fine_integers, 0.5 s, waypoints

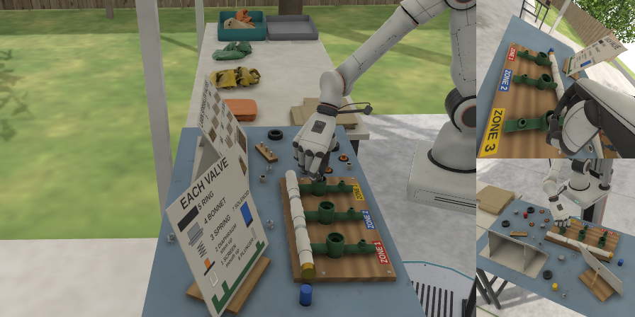R 447 224 924, 1 -2 -100, 17 99 -2, 3, tips 25 48 155, 26 82 157, 9 63 94, -14 59 84, -31 58 76. Base. Camera 192 1454 1723, 34 -79 -51, -92 -38 -1
44706,22399,92427,2682,31224,-339,301,2468,4798,15539,2551,8196,15696,914,6262,9419,-1437,5869,8401,-3059,5754,7622,0,0,0

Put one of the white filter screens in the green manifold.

44708,22345,92112,2671,31188,314,0,2445,5223,15286,2567,7856,15487,906,6214,9495,-1470,5910,8365,-2981,5701,7684,-1,0,-1
